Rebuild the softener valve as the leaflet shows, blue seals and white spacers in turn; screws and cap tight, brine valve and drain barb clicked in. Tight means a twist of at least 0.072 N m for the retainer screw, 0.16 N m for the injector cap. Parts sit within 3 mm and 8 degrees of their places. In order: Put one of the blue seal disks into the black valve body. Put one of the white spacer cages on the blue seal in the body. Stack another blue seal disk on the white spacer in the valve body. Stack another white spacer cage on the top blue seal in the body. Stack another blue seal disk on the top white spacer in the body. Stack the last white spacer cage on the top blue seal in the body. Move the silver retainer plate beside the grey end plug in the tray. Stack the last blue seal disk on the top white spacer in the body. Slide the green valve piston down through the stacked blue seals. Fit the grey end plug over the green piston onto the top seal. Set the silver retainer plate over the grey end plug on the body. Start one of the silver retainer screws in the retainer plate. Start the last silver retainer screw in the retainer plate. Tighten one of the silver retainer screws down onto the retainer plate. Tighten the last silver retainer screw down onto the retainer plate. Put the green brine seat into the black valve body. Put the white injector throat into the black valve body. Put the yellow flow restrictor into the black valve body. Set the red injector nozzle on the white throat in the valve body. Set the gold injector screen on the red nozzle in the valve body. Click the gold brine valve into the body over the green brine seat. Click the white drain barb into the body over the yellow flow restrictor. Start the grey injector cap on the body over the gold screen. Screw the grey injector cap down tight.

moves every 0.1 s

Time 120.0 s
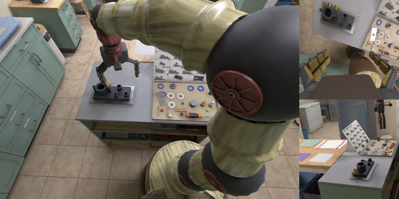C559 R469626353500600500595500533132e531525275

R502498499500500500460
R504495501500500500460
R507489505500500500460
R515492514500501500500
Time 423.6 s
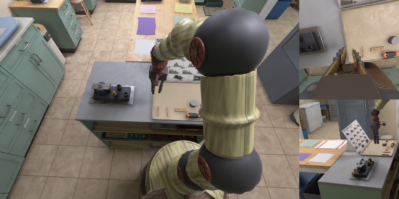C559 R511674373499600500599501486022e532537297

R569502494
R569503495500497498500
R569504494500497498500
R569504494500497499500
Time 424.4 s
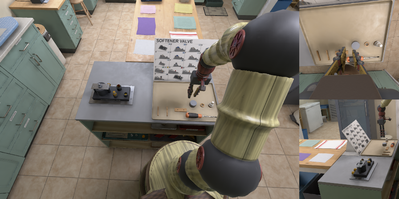C559 R569679369499600500600501494022e550537296

R567510494500498498500
R566512495500498498500
R562514495
R553516495500499499500
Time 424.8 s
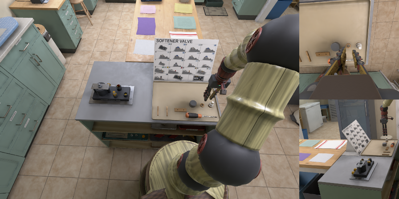C559 R594684367499600500600501496022e560541301

R542516495
R527516497
R514513498
R505508499
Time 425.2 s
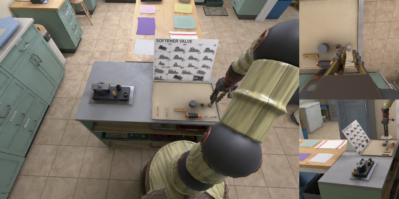C559 R604691366499600500600501496022e567545305

hold
hold
hold
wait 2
R498499499
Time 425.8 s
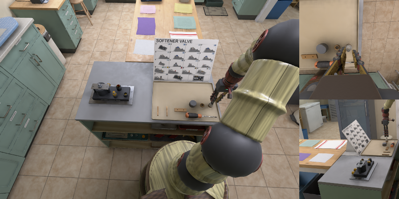C559 R604691366500600500600500496022e568546306

hold
hold
hold
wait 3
R499505500
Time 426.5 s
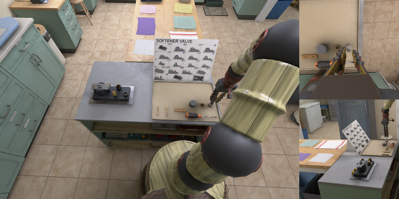C559 R604691366500600500600500496022e568546306

R499512501
R499516500
R500514500
R499510498
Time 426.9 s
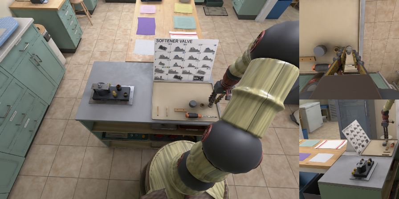C559 R604697367500600500600500496022e570549309

R499507498
hold
hold
hold
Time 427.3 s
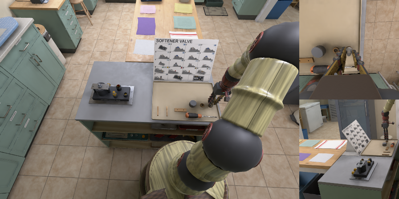C559 R604700367500600500600500496022e570550310

hold
R500499499500500500477
hold
R499498499
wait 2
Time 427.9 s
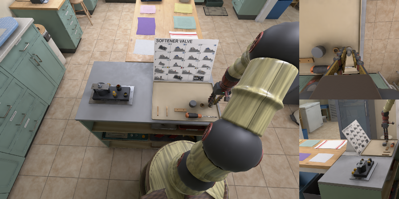C559 R603700367500600500600500496018e570550310

hold
hold
hold
hold
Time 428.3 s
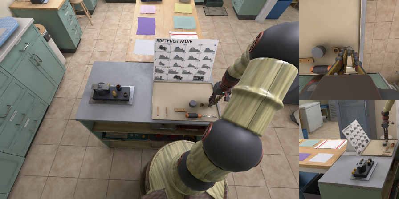C559 R603700367500600500600500496012e570550310

hold
hold
hold
R500488499
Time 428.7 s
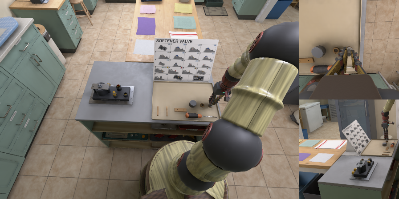C559 R603699367500600500600500496012e570550310

R498478499
R488470500
R475471501
R458473504
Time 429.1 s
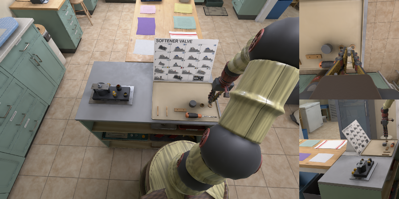C559 R597689368500600500600500496012e565544305

R446477505500500500500
R438481505
R436484505
R436486505
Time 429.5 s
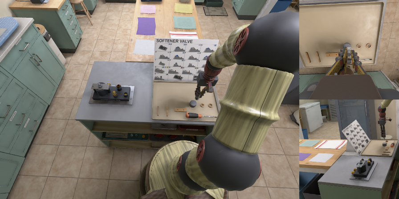C559 R573682370501600500600499496012e554539300

R436488506
R436490506
R435491506
R435492506
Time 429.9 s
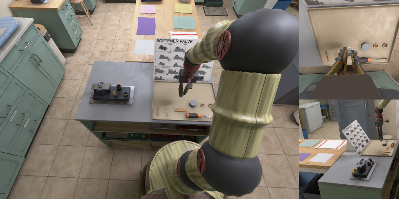C559 R548678372501600500600499496012e544537297

R435493506
R435494505
R435495505
R435496506
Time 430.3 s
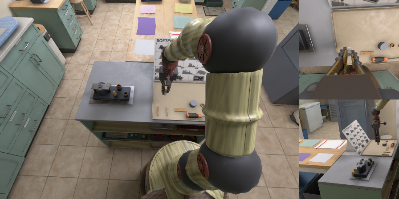C559 R525676374501600500600499496012e536537298

R435497507
R435498507
R435498507
R435500506
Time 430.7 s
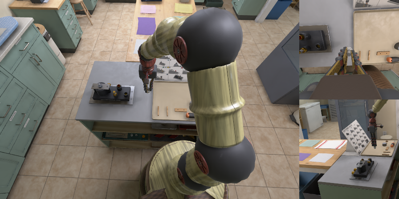C559 R496676377501600500600499496012e526539302

R436501506500500501500
R438503506
R441505506
R450508505
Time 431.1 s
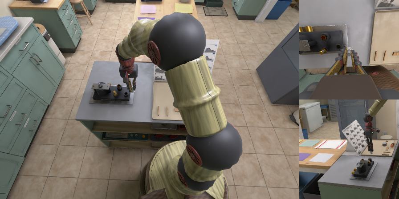C559 R471677380501600500600499496012e515544308

R461509504
R474510503
R485509502
R495506500
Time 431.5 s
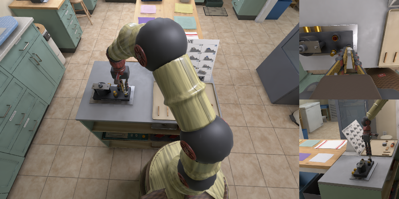C559 R461682381500600500600500496012e508549312

R500501500
hold
hold
hold
hold
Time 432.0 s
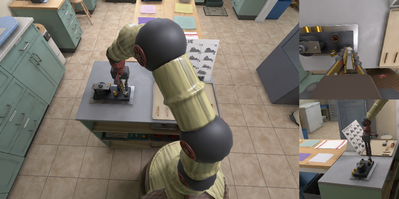C559 R461682381500600500600500496012e508549312

hold
R502498500
hold
hold
R502498499
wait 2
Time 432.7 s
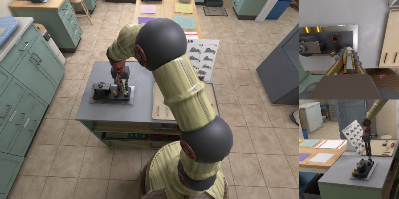C559 R462682381500600500600500496012e508549312

R501502499
R501505500
R502507500
R502505500
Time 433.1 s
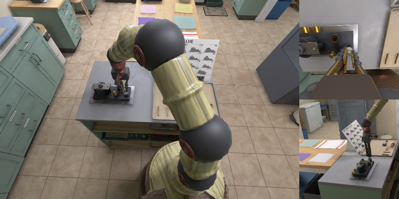C559 R462684381500600500600500496012e507550313

hold
hold
hold
R501498499
hold
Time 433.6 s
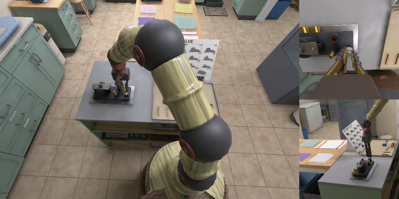C559 R462685381500600500600500496012e507550313

R501500499
R501502499
R501504499
R502505499
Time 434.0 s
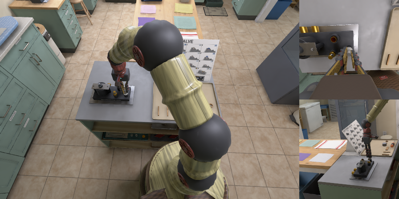C559 R462687381500600500600500496012e507551314

R502505499
R502505498
R502508498
R502510497
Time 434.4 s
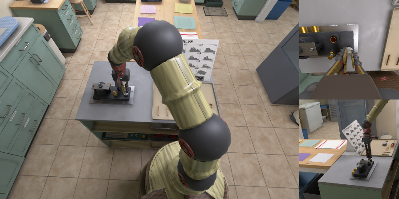C559 R461687382500600500600500496012e506551315

R503512497
hold
hold
R503514497
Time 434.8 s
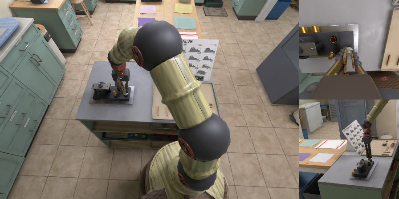C558 R461687382500600501600500496012e506552316

R503515496
R503517496
R503518495
hold
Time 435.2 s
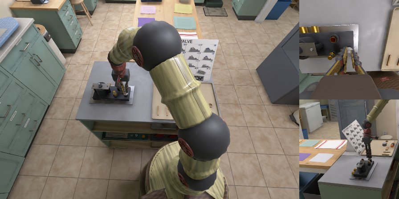C558 R461687383499600501600501496012e505552316

hold
R502510497
R501503498
R501498499
R501496499
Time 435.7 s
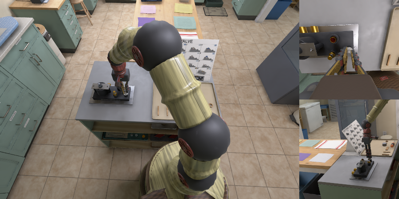C559 R461687381500600500600500496012e506551315

R501495499
hold
hold
R501496499500500500510
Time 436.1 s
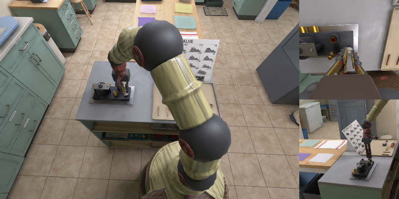C559 R462687381500600500600500496012e507551314

R501497499
hold
hold
hold
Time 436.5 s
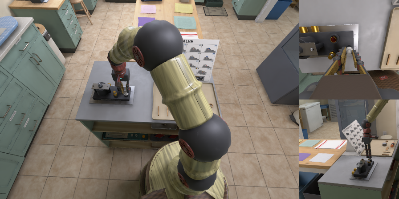C559 R462687381500600500600500496022e507551314

hold
hold
hold
hold
R501489499500500500531
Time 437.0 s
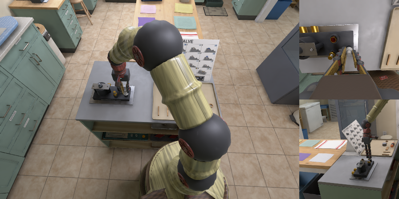C559 R462687381500600500600500496022e507551314

R503479499
R513474498501499500500
R527478496500497500500
R544482494500493500500
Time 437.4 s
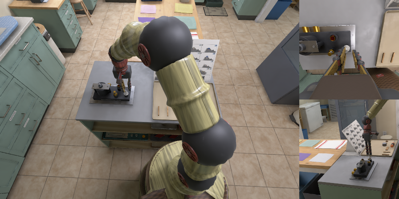C559 R467679380500600500600500498027e512546310

R556486494500489500500
R564491492500486500500
R566494491499483500500
R566496491499481500500
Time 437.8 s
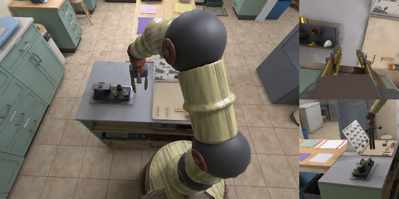C559 R490675378499600500599501516053e523540303

R565498492500480499500
R566501492500479499500
R566502492500477499500
R566504491500477499500
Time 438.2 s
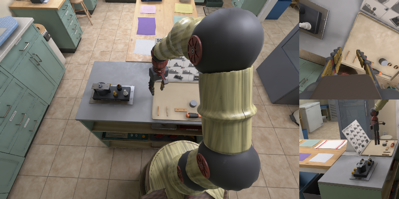C559 R515676375499600500590501544053e533537299

R566505492500477499500
R566508491500478499500
R566509492500479499500
R565512491500481498500
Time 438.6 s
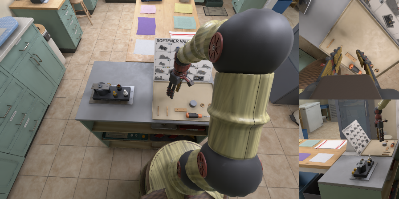C559 R541679372498600500572501569053e542537297

R563514492501482498500
R560518492501485499500
R555522493500488499500
R545524494500492498500
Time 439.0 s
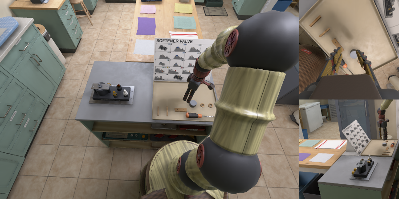C559 R562685369498600500557501582053e550540301

R533525496
R519521497
R508517497500500499500
R502509499
